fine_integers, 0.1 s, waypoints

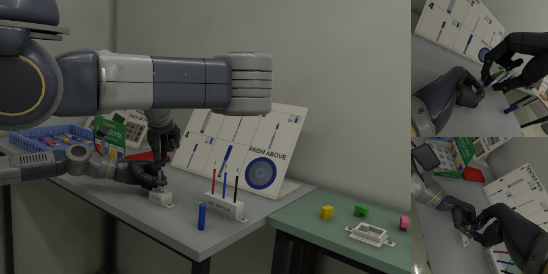R 521 8 972, 6 -7 -100, 77 64 0, 14, tips 15 32 124, 24 61 125, 6 61 125, -10 39 63, -22 38 58. L 527 -3 917, 11 -96 -26, -99 -11 0, 0, tips 17 -42 122, 18 -49 123, 6 -45 63, -10 -43 56, -22 -42 51. Base. Camera -84 -656 1248, 75 63 -22, 66 -75 8
52108,786,97204,13027,27669,-608,1448,1481,3186,12396,2416,6134,12510,633,6134,12531,-1006,3943,6344,-2161,3841,5791,52678,-309,91748,14949,-13376,11428,0,1743,-4211,12156,1771,-4867,12324,641,-4460,6319,-1002,-4322,5574,-2200,-4197,5083,0,0,0

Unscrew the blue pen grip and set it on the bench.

52122,1018,97191,20355,22734,-219,1432,1488,3173,12394,2397,6058,12525,629,6235,12532,-1006,3977,6607,-2078,3904,5882,52926,851,91697,15045,-13211,11518,0,1959,-6999,10505,2375,-1842,10371,640,-4462,6310,-1013,-4346,5561,-2147,-4154,5114,0,-11,-9
